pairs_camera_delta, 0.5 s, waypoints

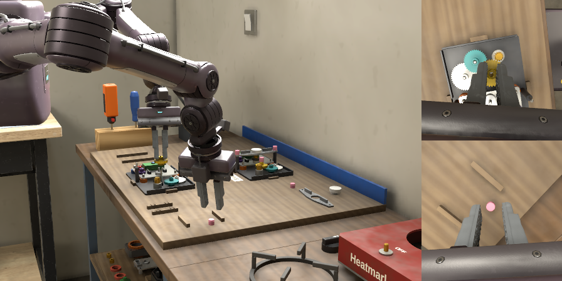R 3 133 1213, 10 88 46, 93 9 -37, 25. L -130 36 1456, 5 99 -10, -99 4 -13, 10. Base. Camera 487, -1 -97 -24

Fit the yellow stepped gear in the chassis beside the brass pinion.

R: position x=+0 y=+0 z=+1 rotation rx=-0.1 ry=+0.0 rz=-0.1 | L: position x=+0 y=+8 z=+2 rotation rx=-0.1 ry=+0.0 rz=-0.1 grip=-10 | base forward=+0 left=+0 turn_left=+0.0
